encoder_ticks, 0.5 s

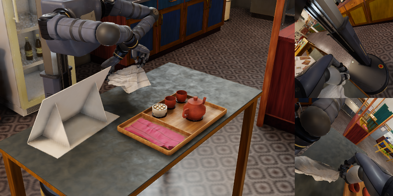R joints 96 16 -108 124 54 -48 57, 346 91 990, 0 0 -100, 39 92 0, 0, tips 16 41 123, 26 50 126, 6 53 123, -10 43 56, -22 42 51. L joints 61 56 -115 142 69 -50 -54, 135 130 859, 1 0 -100, 73 69 0, 0, tips 14 -40 124, 24 -50 126, 8 -49 126, -10 -43 56, -22 -42 51. Torso joints 746. Base. Camera 1073 -1495 1710, -35 81 -46, 92 40 0
3143,2231,821,3464,2663,1496,2695,0,16,41,123,26,50,126,6,53,123,-10,43,56,-22,42,51,2746,2683,735,3666,2837,1476,1436,0,14,-40,124,24,-50,126,8,-49,126,-10,-43,56,-22,-42,51,746,0,0,2048

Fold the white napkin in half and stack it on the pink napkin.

3181,2136,838,3219,2870,1564,2509,0,17,55,118,20,39,122,6,49,122,-11,42,56,-21,41,51,2904,2778,826,3633,3159,1387,1255,0,17,-60,116,20,-38,121,5,-38,120,-10,-43,56,-21,-42,51,746,0,0,2048
